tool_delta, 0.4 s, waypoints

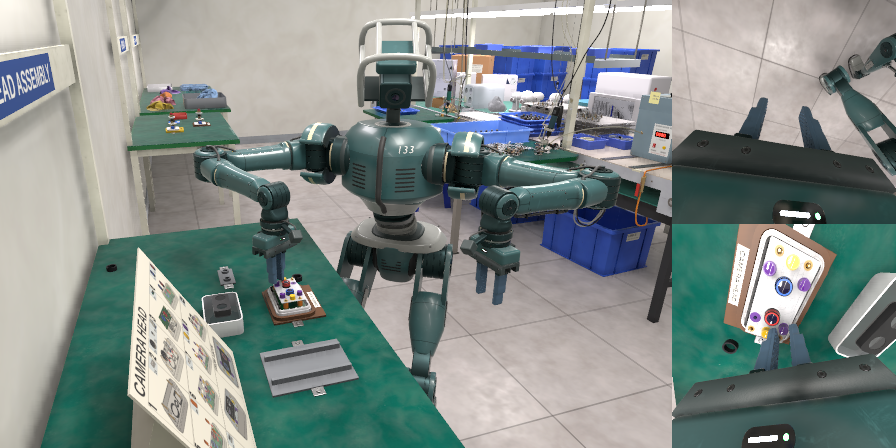R -149 567 1116, -2 100 -1, -59 -2 -81, 16. L 334 538 977, 1 100 0, -39 0 92, 45. Base. Camera 1434, 0 36 93, 100 0 0

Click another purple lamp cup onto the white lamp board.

R500500498502500500500 L501499500500500502499 B500500500
